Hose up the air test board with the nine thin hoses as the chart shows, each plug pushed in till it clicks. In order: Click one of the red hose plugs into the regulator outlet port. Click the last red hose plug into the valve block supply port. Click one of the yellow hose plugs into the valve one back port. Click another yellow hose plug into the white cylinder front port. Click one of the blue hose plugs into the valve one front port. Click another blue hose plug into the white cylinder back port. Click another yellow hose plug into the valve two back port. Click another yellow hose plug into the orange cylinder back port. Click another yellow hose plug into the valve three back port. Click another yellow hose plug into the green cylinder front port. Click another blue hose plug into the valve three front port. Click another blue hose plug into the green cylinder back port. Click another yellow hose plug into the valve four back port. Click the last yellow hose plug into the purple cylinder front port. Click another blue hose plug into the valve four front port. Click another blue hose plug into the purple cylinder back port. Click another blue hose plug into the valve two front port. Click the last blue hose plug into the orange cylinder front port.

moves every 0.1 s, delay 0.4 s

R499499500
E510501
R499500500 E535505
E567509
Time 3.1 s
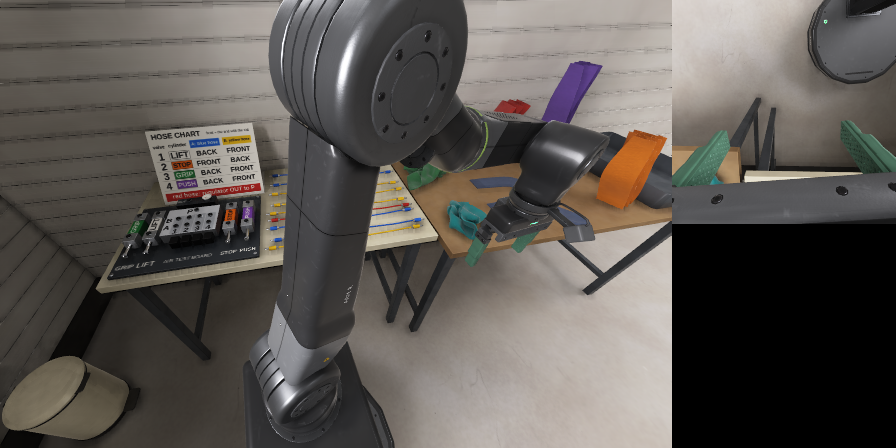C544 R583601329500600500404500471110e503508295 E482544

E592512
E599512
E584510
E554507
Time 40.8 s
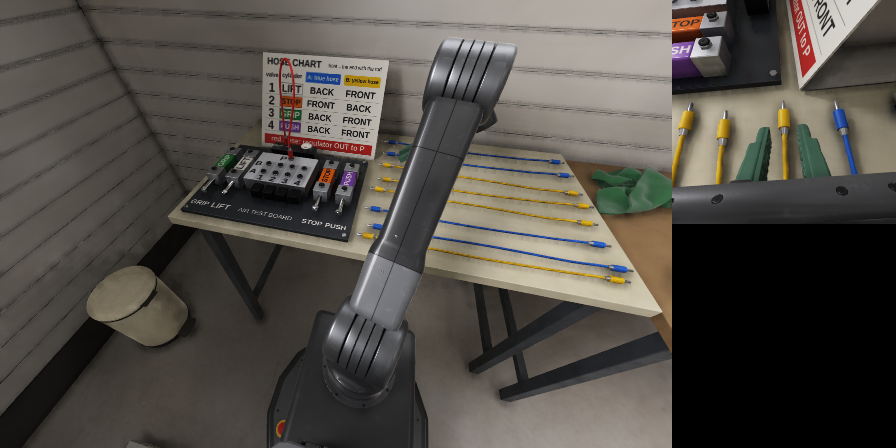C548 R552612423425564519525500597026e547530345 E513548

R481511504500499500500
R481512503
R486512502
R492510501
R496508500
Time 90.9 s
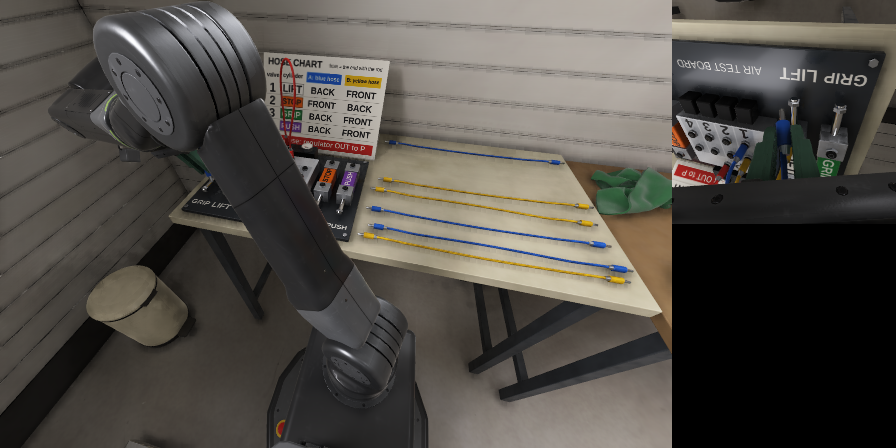C548 R414594382533592523407527523014e462521312 E513548

R495501537509516501500
R505498537508516501500
R515496535508516500500
R522496531508516499500
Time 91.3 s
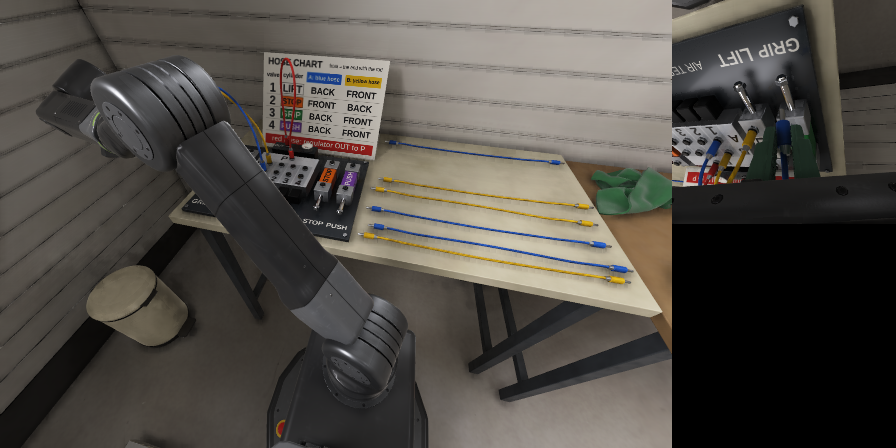C548 R401596396537589527415521549014e448535323 E513548

R527494527508516499500
R531493523507516498500
R533494519507516498500
R534495517507517498500
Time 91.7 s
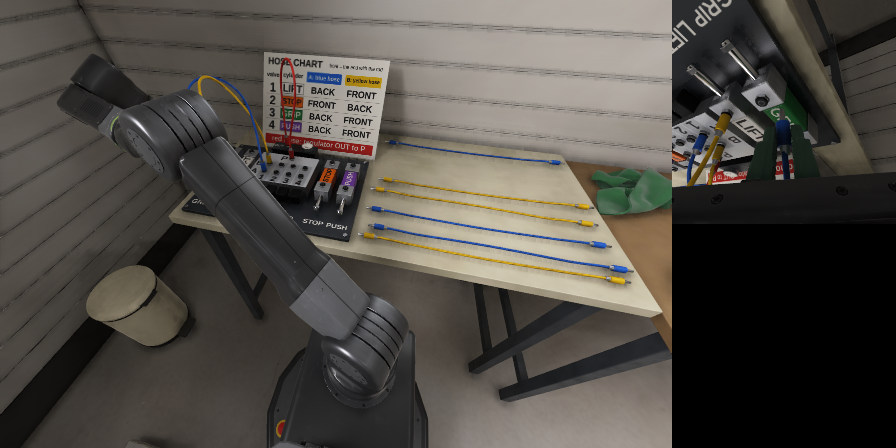C548 R403596410543586527428514568014e445542330 E513548

R535497514506517497500
R533501511506515497500
R526507506504512497500
R517511503503508498500
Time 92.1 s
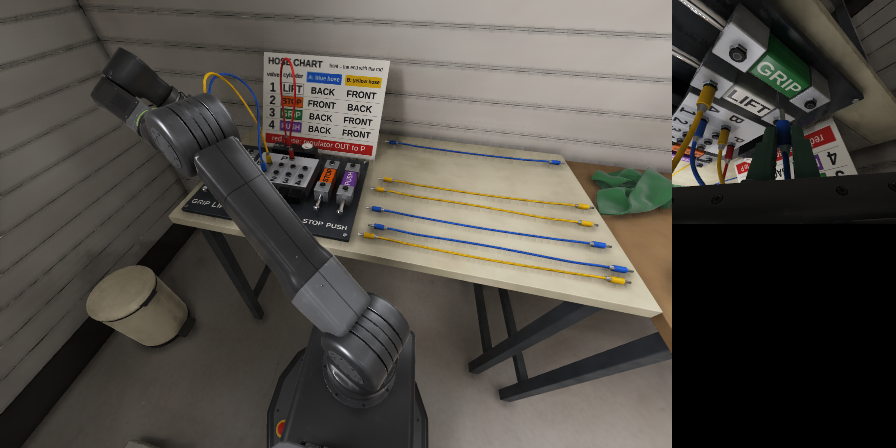C548 R416593421551582525448507585014e447546338 E513548

R508509501502504499500
hold
hold
hold
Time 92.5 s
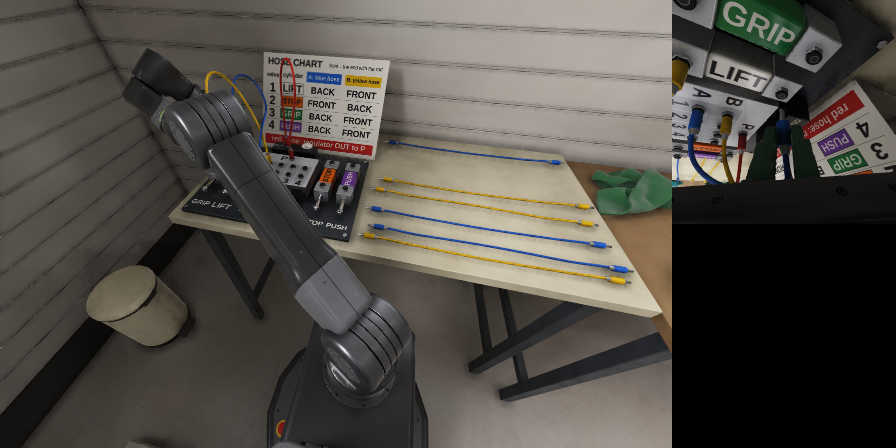C548 R431595426560578518470501595014e451547343 E513548

R501503499
R501506499
R501504499
hold
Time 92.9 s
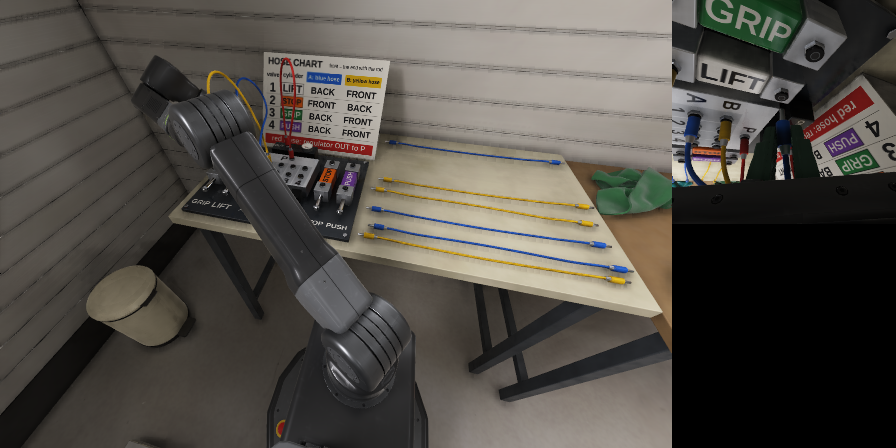C548 R432597427561577518472500596014e451547343 E513548

hold
hold
hold
R500500499
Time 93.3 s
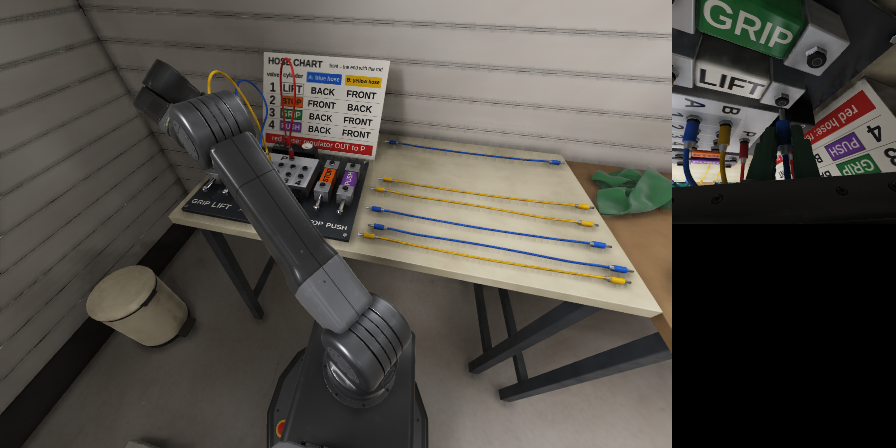C548 R432599427561577518472500596014e451547343 E513548

R500503500
R501504500
R502505499
R501505499500500501500
R500504499
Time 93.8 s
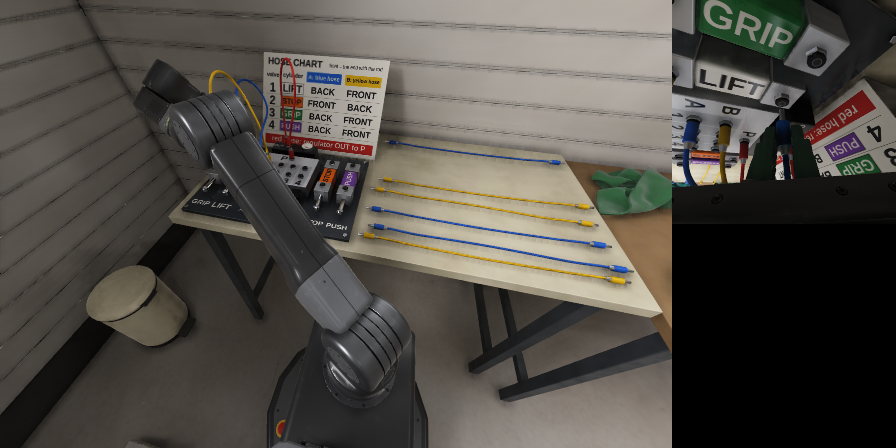C548 R432599427561577518472500596014e451547343 E513548

R501504499
R501506499
R501507499
R501509500499500501500
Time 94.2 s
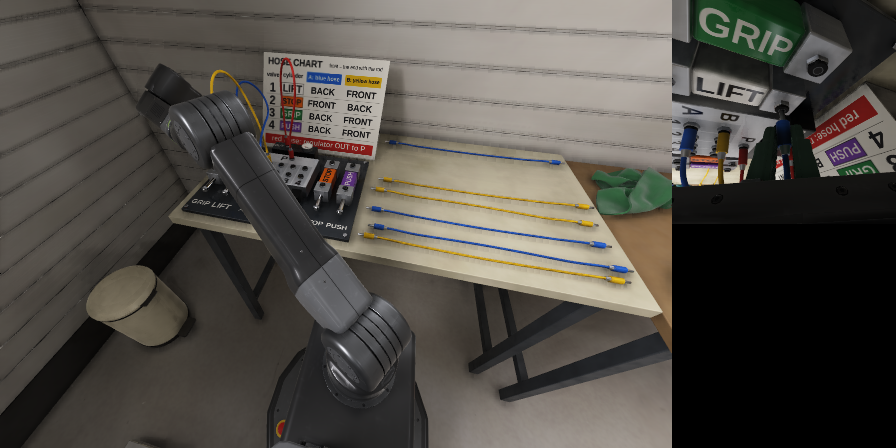C548 R432602427561577518472500596014e451547344 E513548

R501508500
R501509500
R501511500
R501513500
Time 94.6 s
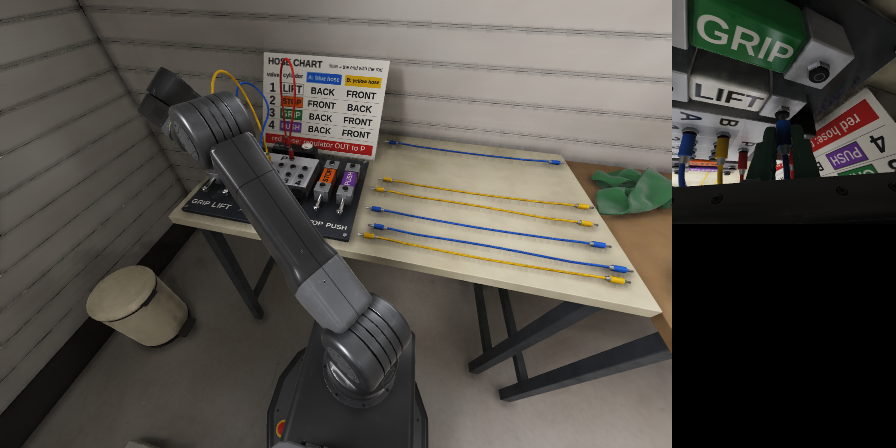C548 R432603427561577518472500596014e451547344 E513548

R501513500
R501514500
R501500500500500500500
R501500500499500501500
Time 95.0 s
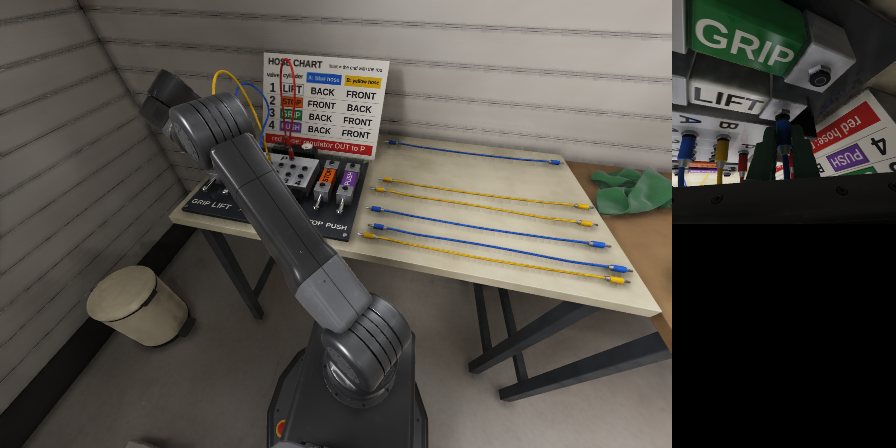C548 R432605427561577518472500596014e450548344 E513548

hold
hold
hold
hold
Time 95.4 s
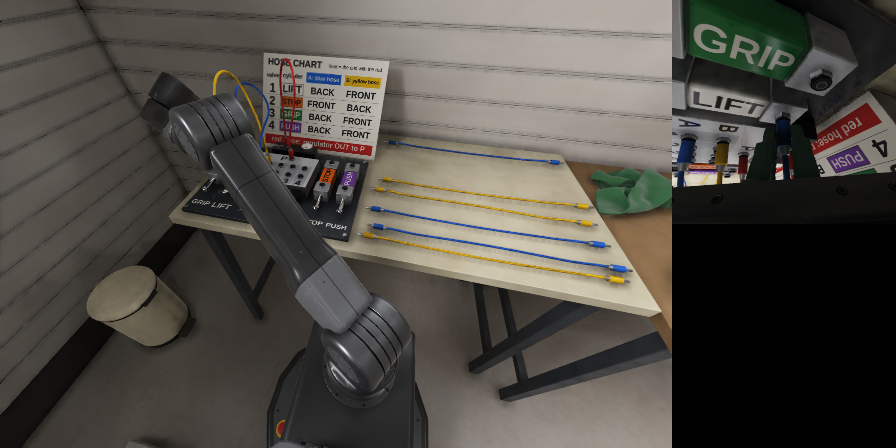C548 R432605427562577518472500596014e451548344 E513548

R500500500500499501513
hold
R500500499500500501500
hold
hold
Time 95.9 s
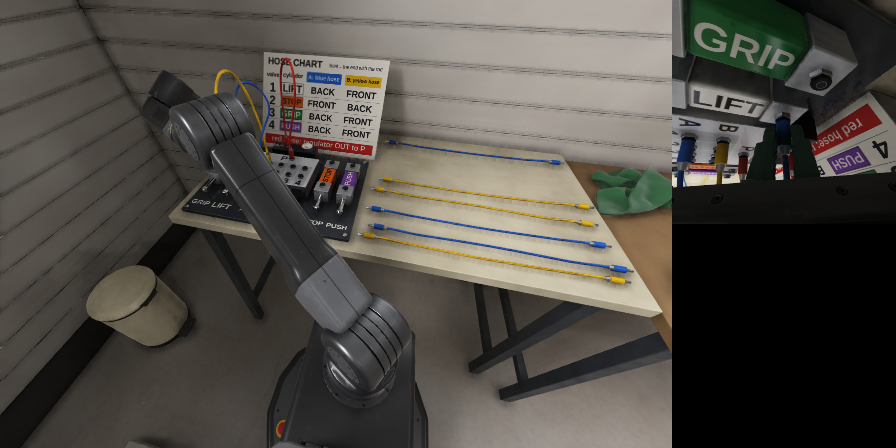C548 R432605427561578517472500596014e451547344 E513548

R500499499
R497496498
R492493496
R482491492501499500500
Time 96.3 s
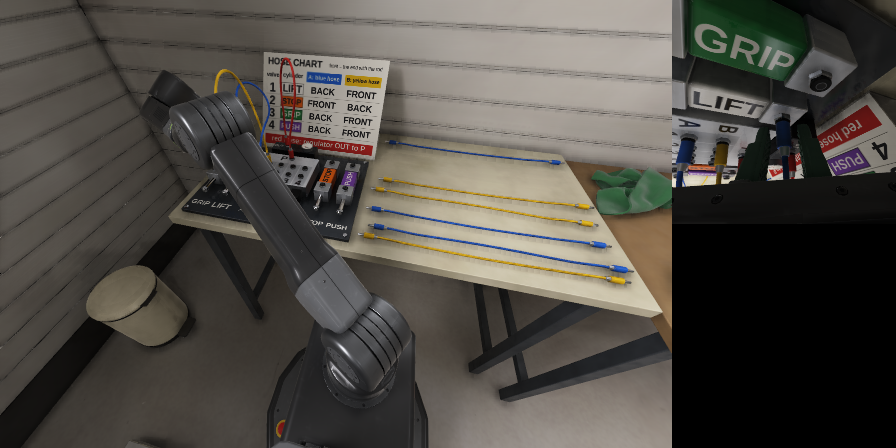C548 R432605427560578517472500596027e451547344 E513548

R473490486501498501500
R469492476502497502500
R470495466503495502500
R478497457504494502500
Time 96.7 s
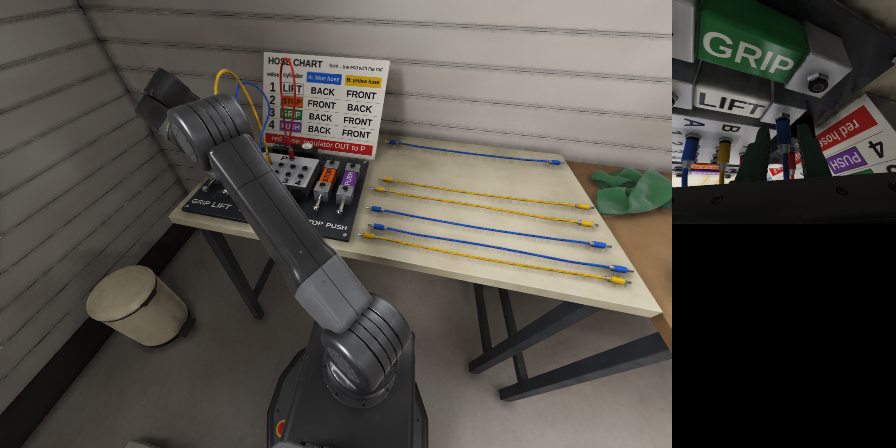C548 R427603425560578518472500596027e449549343 E513548

R487498452504495502500
R499496449503495503500
R509496450503496504500
R520494453502497506500
